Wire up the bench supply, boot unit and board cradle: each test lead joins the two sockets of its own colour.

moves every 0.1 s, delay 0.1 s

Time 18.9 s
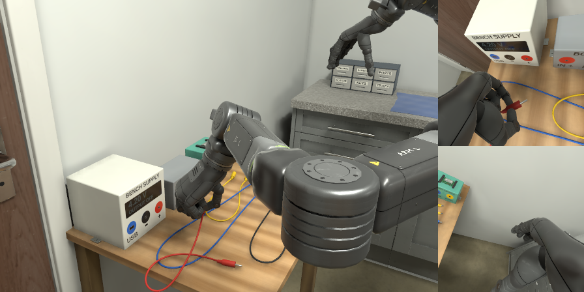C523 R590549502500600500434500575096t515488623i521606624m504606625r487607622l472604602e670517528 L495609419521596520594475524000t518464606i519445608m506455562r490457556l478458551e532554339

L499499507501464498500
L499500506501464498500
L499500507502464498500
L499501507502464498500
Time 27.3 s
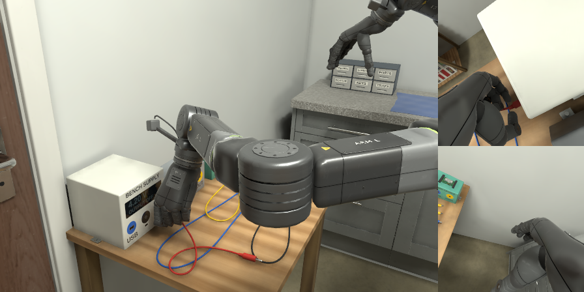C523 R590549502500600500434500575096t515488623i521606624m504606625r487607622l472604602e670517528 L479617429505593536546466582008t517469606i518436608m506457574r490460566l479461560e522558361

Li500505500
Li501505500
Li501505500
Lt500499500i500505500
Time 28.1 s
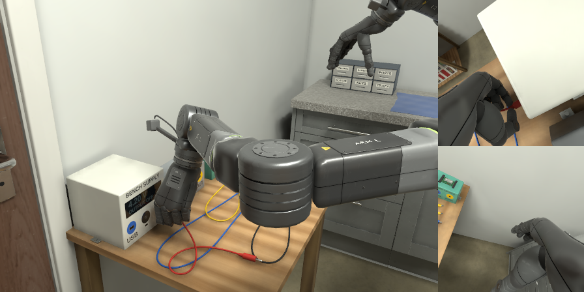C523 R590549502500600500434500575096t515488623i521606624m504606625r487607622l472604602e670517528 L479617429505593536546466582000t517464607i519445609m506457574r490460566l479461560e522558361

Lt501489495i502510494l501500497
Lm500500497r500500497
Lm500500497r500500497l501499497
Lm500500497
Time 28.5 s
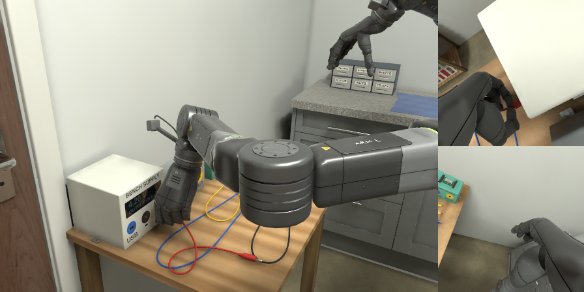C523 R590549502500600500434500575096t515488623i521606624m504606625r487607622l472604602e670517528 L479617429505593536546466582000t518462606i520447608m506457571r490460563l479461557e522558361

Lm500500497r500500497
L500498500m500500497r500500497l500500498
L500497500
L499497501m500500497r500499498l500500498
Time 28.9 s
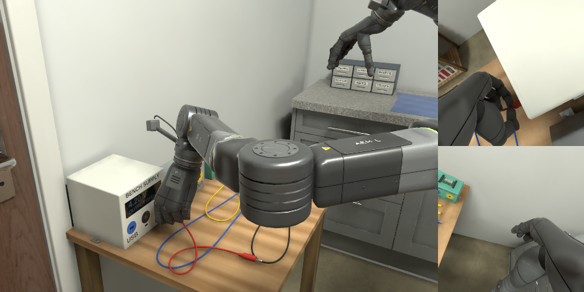C523 R590549502500600500434500575096t515488623i521606624m504606625r487607622l472604602e670517528 L479617429505593536546466582000t517462606i520447608m506457567r491460559l479460554e522558361

L498497502
L497498503
L496498504t502491495i501510494m500499498r499499499l500499499
L496498504
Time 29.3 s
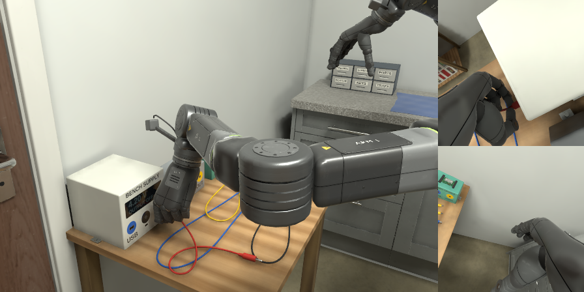C523 R590549502500600500434500575096t515488623i521606624m504606625r487607622l472604602e670517528 L479617429505593536546466582000t516462606i520446608m507456565r491459558l479460552e522558362

L495497505
L494497506m500499499r500499499l500499499
L494497507
L493497508
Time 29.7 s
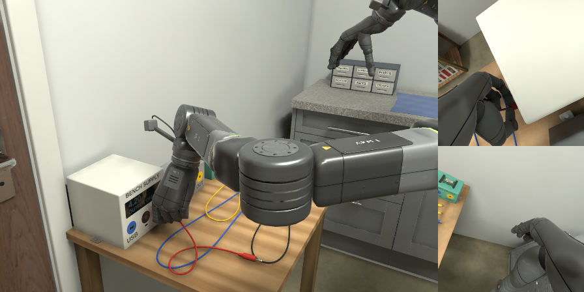C523 R591549502500600500434500575096t515488623i521606624m504606625r487607622l472604602e670517528 L478617429505593536546466582000t516462606i520446608m506455563r490458557l478459551e522558362

hold
hold
hold
L499498502
L503498500r500499500
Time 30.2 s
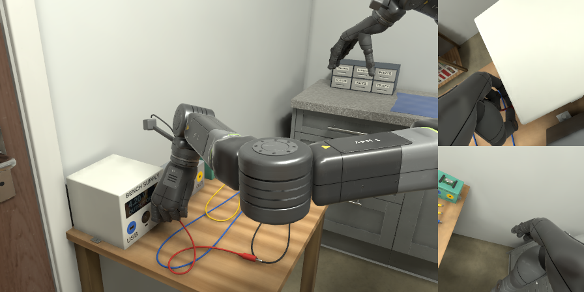C523 R591549502500600500434500575096t515488623i521606624m504606625r487607622l472604602e670517528 L477617429505593536546466582000t516462606i520446608m506455563r490458556l478458551e522558363

L503499500t502495498i500506496m500501502r500500501l500501501
Lt501502500i498498498m500502507r500501503l501501503
Lt501507502i498492500m500500508r500502508l501502507
Lt501507502i498490500m500501509r500501505l500501505
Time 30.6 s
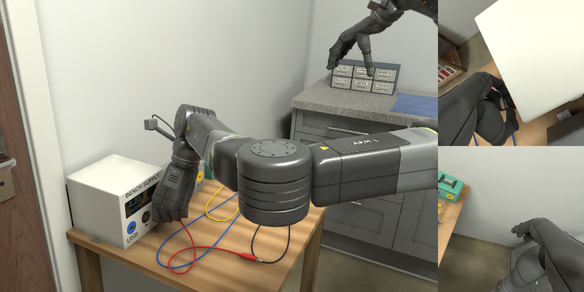C523 R590549502500600500434500576096t515488623i521606624m504606625r487607622l472604602e670517528 L478617429504593536546466582000t517463606i520446608m506456565r490458557l478459552e522558362

Lt500506501m500500503l500501503
Lt500502499i499497500m500501504r500500502l500500502
Lt500500499
hold
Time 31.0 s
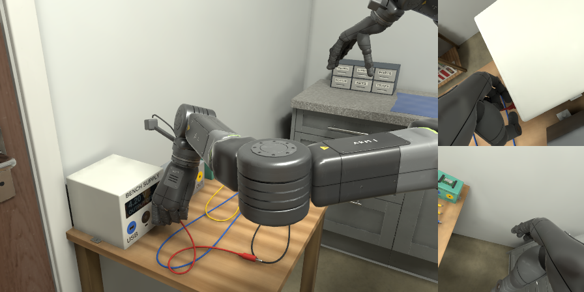C523 R590549502500600500434500575096t515488623i521606624m504606625r487607622l472604602e670517528 L478617429505593536546466582008t517470607i518436608m507457573r490459563l478461558e522558362

Lr500500502l500500501
hold
Ll500500501
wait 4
L501498501
hold
hold
hold
L503490496
L505481492500502500500
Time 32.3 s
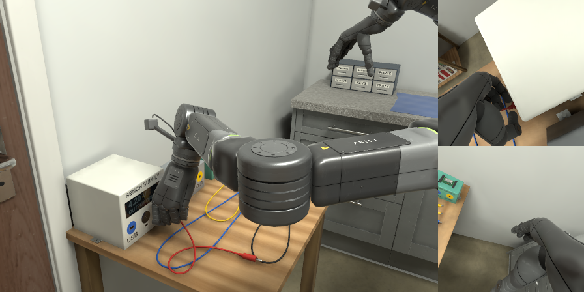C523 R590549502500600500434500575096t515488623i521606624m504606625r487607622l472604602e670517528 L478617430505593536546466582007t518469606i518437608m507457575r490460566l478461559e522558362

L510475488499510501500
L515475488498520502500
L517479489497530503500
L518485490496535503500
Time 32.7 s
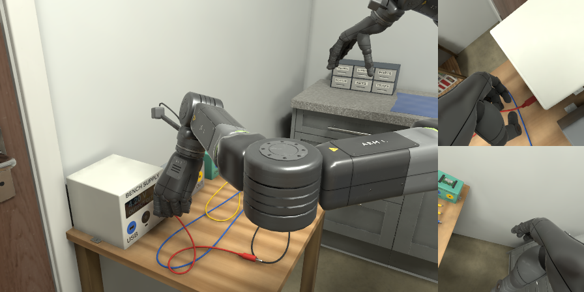C523 R590549502500600500434500575096t515488623i521606624m504606625r487607622l472604602e670517528 L482609425508594534558468575007t518469606i518437608m507457575r490460566l478461559e524556355

L517491491496538504500
L517494492497539505500
L517497492498539505500
L517499491499539505500
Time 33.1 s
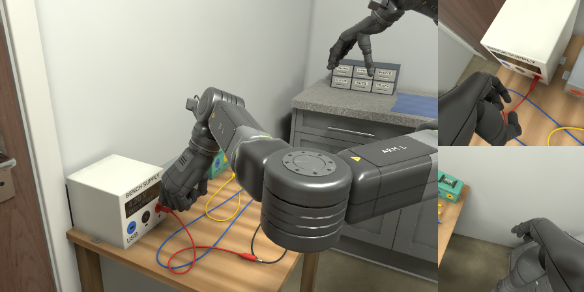C523 R590549502500600500434500575096t515488623i521606624m504606625r487607622l472604602e670517528 L489605421518596522590475536007t518469606i518437608m507457575r490460566l478461559e529555344

L516500491500539505500
L516501492501538505500
L516502492502539506500
L515502492502539506500
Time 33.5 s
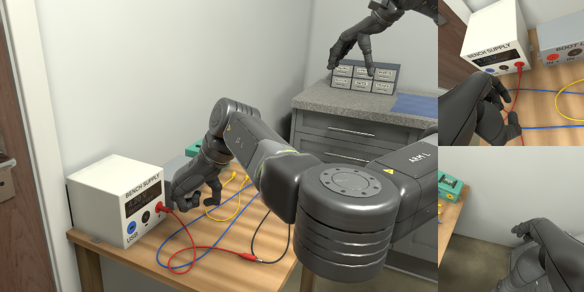C523 R590549502500600500434500575096t515488623i521606624m504606625r487607622l472604602e670518528 L495605417520597511597482483007t518469606i518437608m507457575r490460566l478461559e536554333

L515502492502539505500e518500479
L515502492503539504500e517502483
L515502491505539504500e516502485
L515503490505539503500e513501488
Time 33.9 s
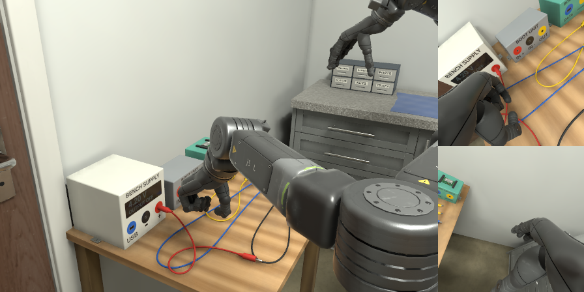C523 R590549502500600500434500575096t515488623i521606624m504606625r487607622l472604602e670518528 L501607414516599504574490433007t518469606i518437608m507457575r490460566l478461559e544554324

L515502491505538503500
L516503491505539502500
L516505491503539501500
L517507491501539501500
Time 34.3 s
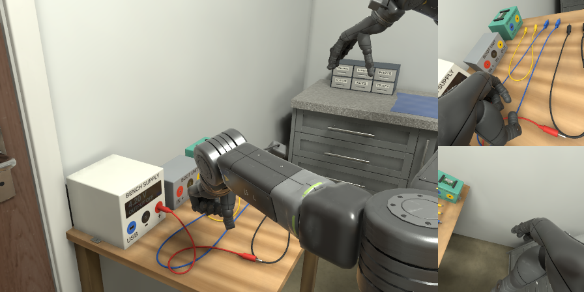C523 R590549502500600500434500575096t515488623i521606624m504606625r487607622l472604602e670517528 L507608409514599502527498404007t518469606i518437608m507457575r490460566l478461559e548554321

L517511491501540500500
L517515492500538500500
L512519494500528500500
L507521497500516500500
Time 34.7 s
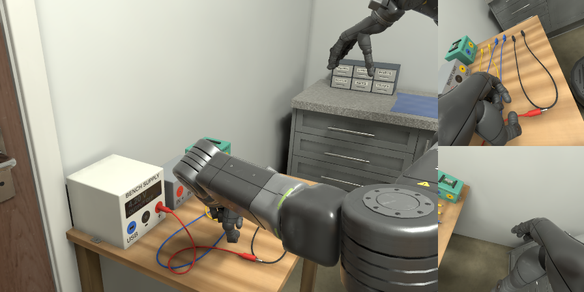C523 R590549502500600500434500575096t515488623i521606624m504606625r487607622l472604602e670518528 L513613405513599496473500404007t518469606i518437608m507457575r490460566l478461559e544555325

L503514499500506500500
hold
hold
hold
